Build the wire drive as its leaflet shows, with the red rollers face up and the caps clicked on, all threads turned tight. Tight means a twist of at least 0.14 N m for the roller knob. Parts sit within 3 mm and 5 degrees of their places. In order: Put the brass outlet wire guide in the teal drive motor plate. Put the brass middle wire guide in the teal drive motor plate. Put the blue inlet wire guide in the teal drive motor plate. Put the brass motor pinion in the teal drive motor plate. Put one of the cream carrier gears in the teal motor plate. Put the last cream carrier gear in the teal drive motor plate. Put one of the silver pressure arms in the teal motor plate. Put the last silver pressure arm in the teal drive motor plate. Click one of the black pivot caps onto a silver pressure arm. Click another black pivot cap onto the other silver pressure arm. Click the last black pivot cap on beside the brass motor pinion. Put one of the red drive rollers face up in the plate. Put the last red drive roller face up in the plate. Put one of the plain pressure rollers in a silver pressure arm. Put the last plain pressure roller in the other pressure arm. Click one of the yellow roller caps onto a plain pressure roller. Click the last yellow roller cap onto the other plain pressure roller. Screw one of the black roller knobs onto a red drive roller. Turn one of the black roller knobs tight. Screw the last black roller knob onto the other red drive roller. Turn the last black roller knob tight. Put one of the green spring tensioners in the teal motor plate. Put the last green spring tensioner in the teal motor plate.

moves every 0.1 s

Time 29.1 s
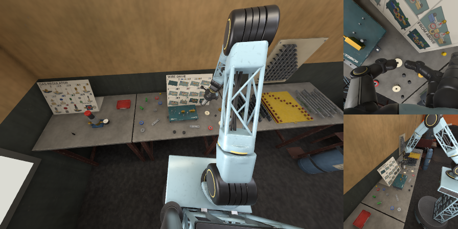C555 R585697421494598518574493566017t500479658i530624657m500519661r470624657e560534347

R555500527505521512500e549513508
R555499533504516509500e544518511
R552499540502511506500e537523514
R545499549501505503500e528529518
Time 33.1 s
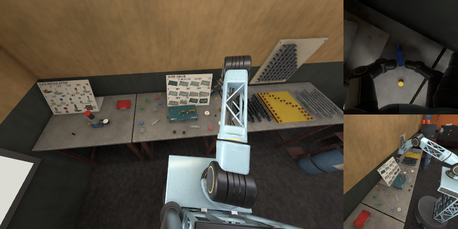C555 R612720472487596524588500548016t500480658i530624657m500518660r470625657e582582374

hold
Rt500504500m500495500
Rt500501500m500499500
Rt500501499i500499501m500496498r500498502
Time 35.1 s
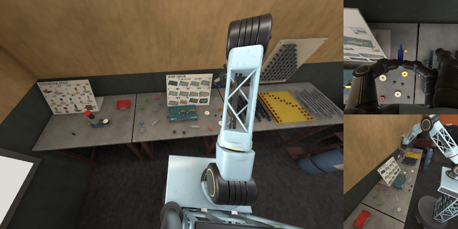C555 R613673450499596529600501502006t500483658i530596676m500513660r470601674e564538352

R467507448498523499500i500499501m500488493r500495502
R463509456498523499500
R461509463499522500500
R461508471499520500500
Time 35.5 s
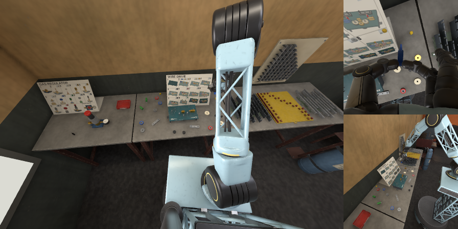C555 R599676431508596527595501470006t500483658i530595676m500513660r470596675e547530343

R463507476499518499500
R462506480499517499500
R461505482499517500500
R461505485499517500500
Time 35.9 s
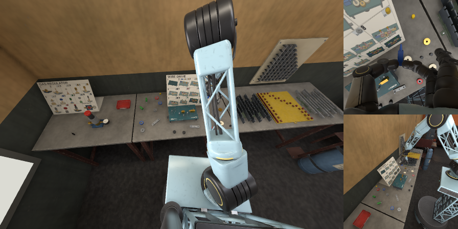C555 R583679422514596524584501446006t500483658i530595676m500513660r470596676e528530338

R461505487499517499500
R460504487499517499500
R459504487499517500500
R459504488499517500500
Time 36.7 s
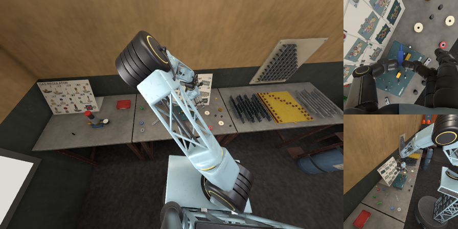C555 R547682411524596514547501412006t500483658i530595676m500513660r470596676e484545322

R440507485499520500500
R438509483499519500500
R438513483500518500500
R443519484500516500500
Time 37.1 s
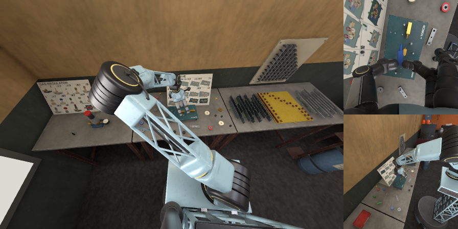C555 R525685404527596507523500403006t500483658i530595676m500513660r470596676e465557309

R453525488500513500500
R468530491499509501500
R482529495499506501500
R493522498500503501500
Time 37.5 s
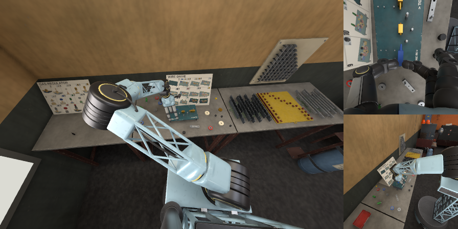C555 R507697399528596501505500400006t500483658i530595676m500513660r470596676e456568305

R497514499500501501500
R499507500m500489494r500498501
Rt500505497i500499500m500493496
R501501500t500504497i500500499m500494497r500499500
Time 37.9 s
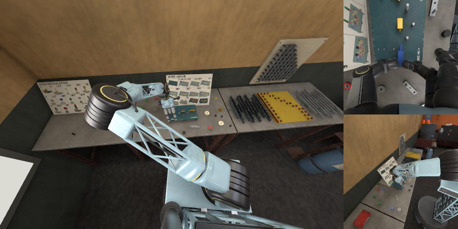C555 R506701399527596501504500400006t500483658i530595676m500513660r470595676e455571307

Ri500502499r500501499
Rr500502499
R500500500i500503499r500503499
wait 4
R501500500
hold
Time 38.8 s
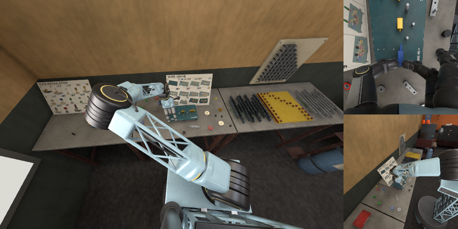C555 R506701399527596501504500400006t500483658i530597675m500513660r470598675e455570307

R501500499
hold
hold
hold
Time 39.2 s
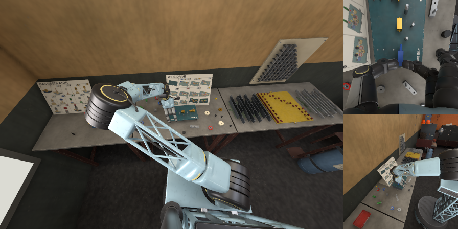C555 R506701399527596501504500400006t500483658i530597675m500513660r470598675e455570307

R500501500500499500500
R500502500499496501500
R500504499498494501500
R500505500
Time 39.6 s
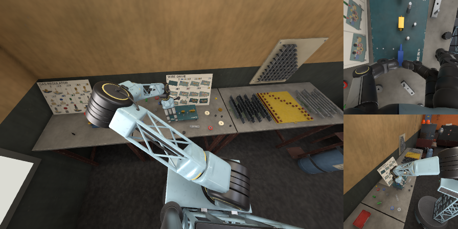C555 R506702399526596501509499400006t500483658i530597675m500513660r470598675e456569308

R500505500
R500505500t500505497i500499500m500493496r500499501
R501506500r500498501
R500505500t500504498i500498501m500494497
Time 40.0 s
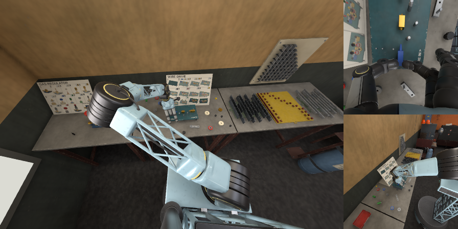C555 R506705399526596501510498400006t500483658i530596675m500513660r470596676e456571309

R500504500i500500501r500499500
Ri500501500r500501499
hold
Rt500505497m500492496
Rt500506497i500499500m500491496r500499501
Rt500504498m500495497r500499501
Rt500501500i500501500m500499500r500499500
R500500499t500499500i500501500m500501500r500500499
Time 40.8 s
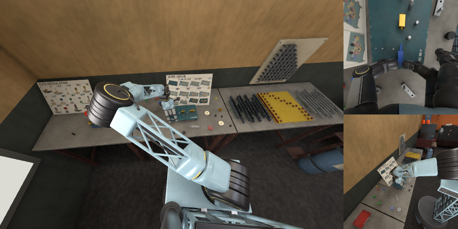C555 R506705399526596501510498400007t500483658i530596676m500513660r470596676e456571309

Rr500501499
Rt500498500m500502500
R501499500t500498500m500502500
R501496500t500495500m500505500
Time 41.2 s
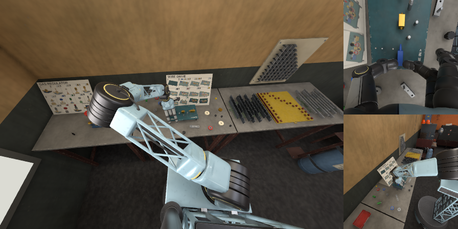C555 R506705399526596501510498400010t500482658i530597676m500514660r470596675e456571309

R501490500t500493500i500512493m500508500r500511494
R507486501t500490500i500517490m500510500r500515492e503492498
R522485504500499501500t500492500i500520487m500509500r500520488e509489507
R541489508499499502500i500516489
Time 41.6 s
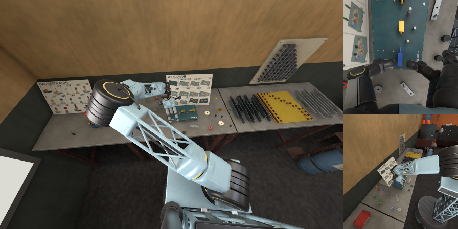C555 R510700399526597501510498401028t500473658i530613666m500524660r470611667e458568309

R556494510499500502500i500511491r500511492
R564498511499500503500r500508494
R566500512498499504500i500503497
R566502512498499504500i500502498r500503498
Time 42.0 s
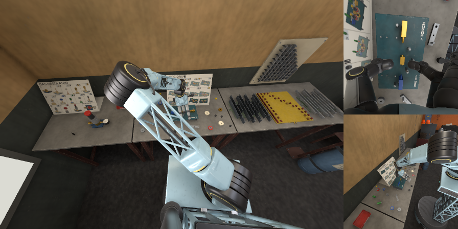C555 R531699403522597500511497401033t500470658i530623658m500527660r470623658e472562325

R565503512498499504500e544494543
R565503511498499504500e547496542
R566502512498499505500e550497541
R567502512499499505500r500502498e553499539
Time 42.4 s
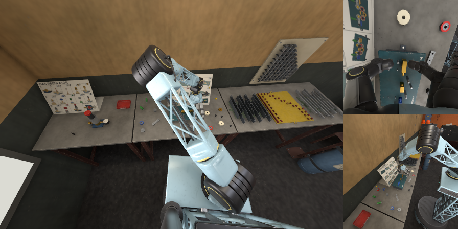C555 R562700409515599496513494401034t500470658i530624657m500527660r470623659e491560344

R566503512499499505500e554502537
R565503511499499505500e555505535
R566503512499499505500
R566503512499499504500
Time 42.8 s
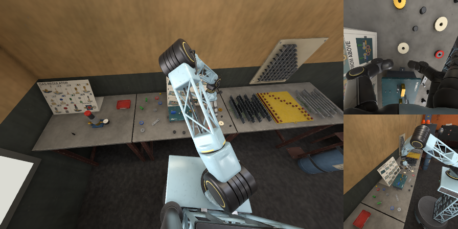C555 R589702414508599494516493401034t500470658i530624657m500527660r470623659e514562359

R566505511499499504500r500503497
R563509511499499504500
R557515510499499503500
R545520508500499502500e539525519
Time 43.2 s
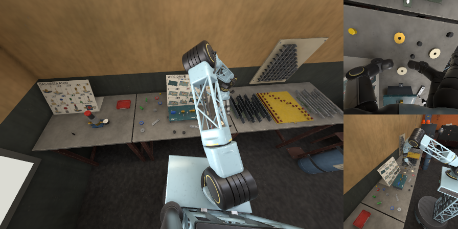C555 R615706419503600491518491402034t500470658i530624657m500527660r470622659e537569369

R529524505500500501500
R517524503
R507519501501500500500
R502511500
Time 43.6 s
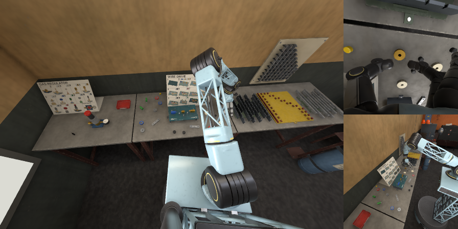C555 R624715420501600491518491402034t500470658i530624657m500527660r470622659e546577374

R499505500
R499502500500500500500
hold
hold
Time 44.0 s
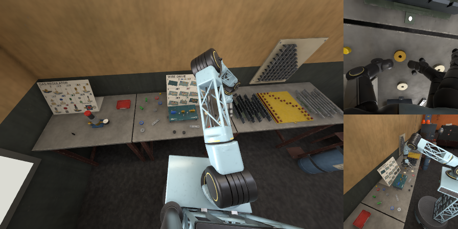C555 R624716420501600491518491402034t500470658i530624657m500527660r470622659e546578375

hold
hold
hold
R499500500
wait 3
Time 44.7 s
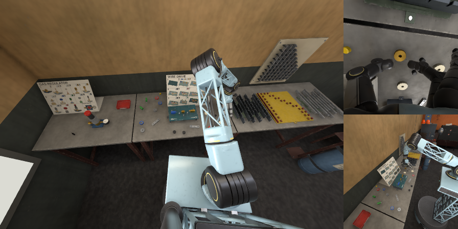C555 R623716420501600491518491402034t500470658i530624657m500527660r470622659e546578375

R500506500
R500512500
R500516499
R500514499
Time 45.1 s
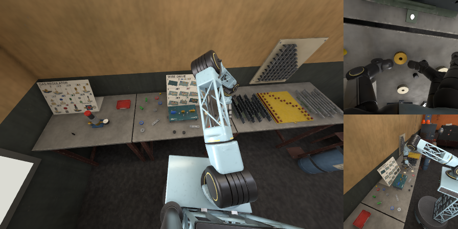C555 R623721420501600491518491402034t500470658i530624657m500527660r470622659e546580376

R500510499
R500507500
hold
hold
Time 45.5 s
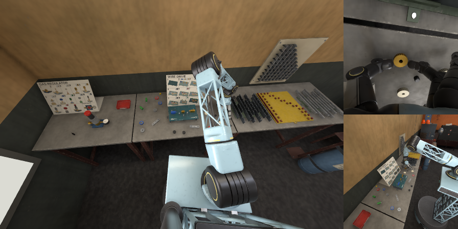C555 R623724420501600491518491402034t500470658i530624657m500527660r470622659e547582376

hold
Rt500504500m500496500r500502498
Rt500505500m500495500
Rt500505500m500495500
Rt500504500m500495500
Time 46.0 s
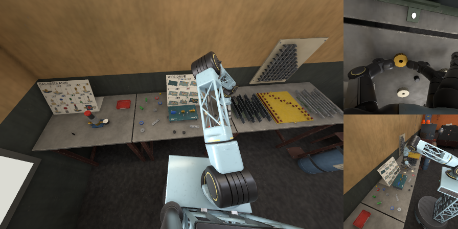C555 R623723420501600492518491402027t500474659i530624657m500524661r470621660e547582376

Rt500500499i500500501m500496498
Rt500503497i500496504m500492495r500499500
Rt500505496i500493506m500488493r500496503
Rt500506497i500493506m500488494r500493505
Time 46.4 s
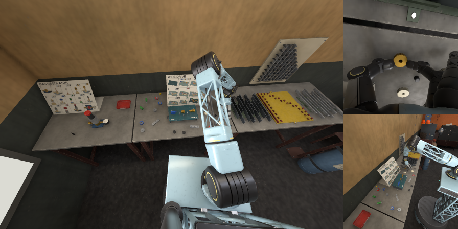C555 R623724420501600491518491402027t500473658i530620661m500523660r470615665e547582376

R500496500t500508497i500492506m500487495r500494504
R500490500i500492506r500497502
R492482497500497500500i500492506r500499500
R477477493500493500500i500492505m500487493
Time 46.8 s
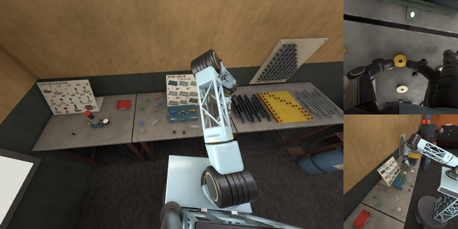C555 R621719419501600492521492403027t500473658i530611668m500523661r470604673e546579375

R461475489500488500500t500508496i500492505e468471484
R450477485500483499500i500493504
R445480483499479499500i500492504
R444483483499476500500
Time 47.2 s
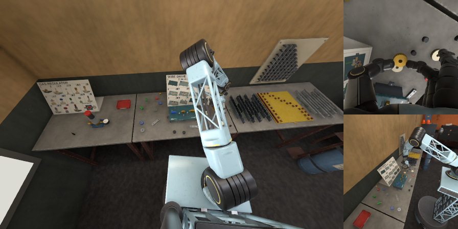C555 R601710413504600493545492411027t500473658i530601673m500523661r470602674e532565367

R445484483499474500500i500495503
R446485483499473500500i500495502r500506496
R446485483499472500500
R446485483499472500500
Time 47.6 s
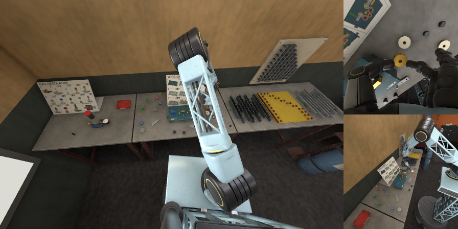C555 R578704406507600495576491436027t500473658i530595676m500523661r470603673e520551354

R446485484499472501500e476474469
R446484483499473501500
R446485483499473500500
R445486483500475500500
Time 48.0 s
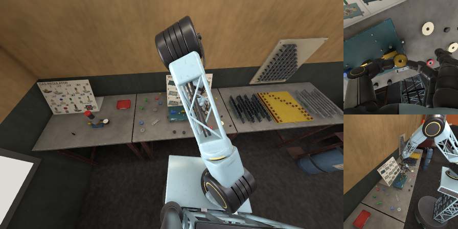C555 R555697399509600498595491471027t500473658i530595676m500523661r470603673e511540340

R446489483500478500500
R448493484499481500500
R456501486499485500500
R467511490500490501500
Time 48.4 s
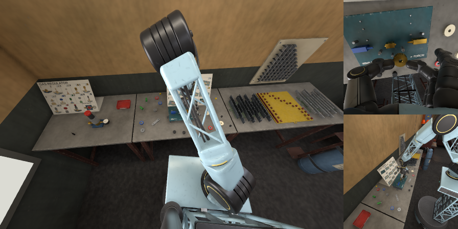C555 R535696393509600500599491496027t500473658i530595676m500523661r470603673e504534329

R480517494500494501500
R492515498
R499510499
R501504500
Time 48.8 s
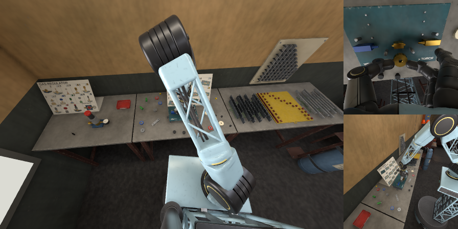C555 R532702392509600500600491500027t500473658i530595676m500523661r470603673e502537331

hold
hold
hold
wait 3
R500501500
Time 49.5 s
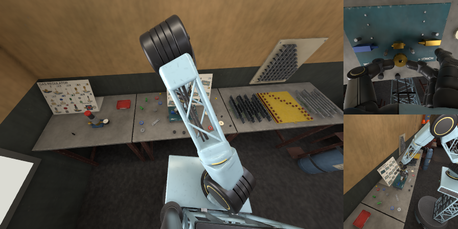C555 R532702392509600500600491500027t500473658i530595676m500523661r470603673e502537331

R499503499501500500500
R499505499
R500505500
R501505500
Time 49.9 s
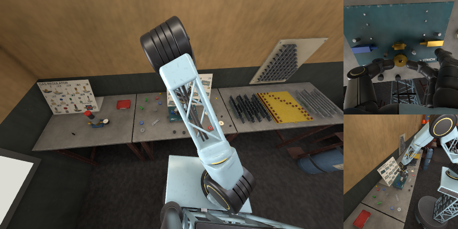C555 R532704392509600501600491500027t500473658i530595676m500523661r470603673e502538332

R500505500
R500505500
R500506500
R500506500
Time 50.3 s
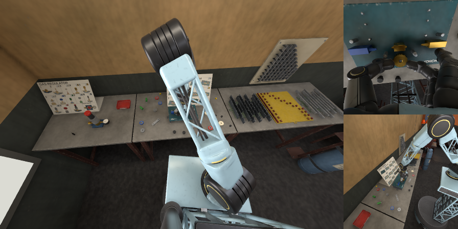C555 R531706392509600501600491500027t500473658i530595676m500523661r470603673e502539334

R500505500
R500504500
R500505500
R500504500
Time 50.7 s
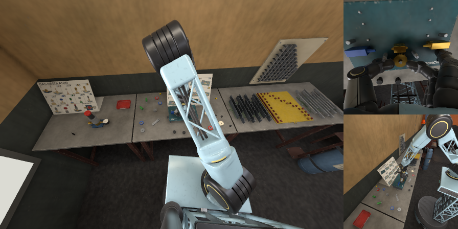C555 R531709392509600501600491500027t500473658i530595676m500523661r470603673e502541335

hold
hold
Rt500504499m500493497r500502499
R500500500t500500501m500499500r500501500
Rt500499500m500501500
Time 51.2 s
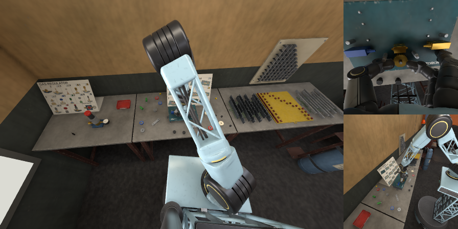C555 R531709392509600501600492500027t500473658i530595676m500523661r470604673e503541336

hold
R500499500t500498500m500502500r500499501
R501497500t500498500i500502499m500502500r500500501
R501491500t500494501i500505497m500506500r500503498
